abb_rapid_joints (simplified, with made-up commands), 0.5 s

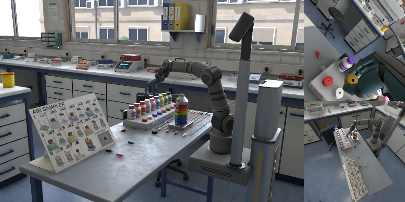R joints 124 -15 105 89 33 54 -31, 531 -25 219, 0 1 -100, 100 9 0, 20, tips 13 22 104, 18 54 105, 3 56 105. Torso joints 437. Base. Camera -365 1462 606, 50 -83 -24, -86 -52 1
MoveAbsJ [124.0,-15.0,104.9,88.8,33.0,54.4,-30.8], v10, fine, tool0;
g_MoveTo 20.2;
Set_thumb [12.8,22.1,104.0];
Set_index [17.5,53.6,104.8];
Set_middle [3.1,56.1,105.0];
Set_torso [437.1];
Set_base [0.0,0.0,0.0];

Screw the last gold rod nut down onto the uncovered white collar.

MoveAbsJ [121.4,6.3,94.0,91.7,18.0,60.0,-42.7], v300, fine, tool0;
g_MoveTo 5.5;
Set_thumb [14.1,38.9,99.0];
Set_index [17.0,44.5,101.8];
Set_middle [3.9,48.9,102.6];
Set_base [-0.1,-0.1,0.0];
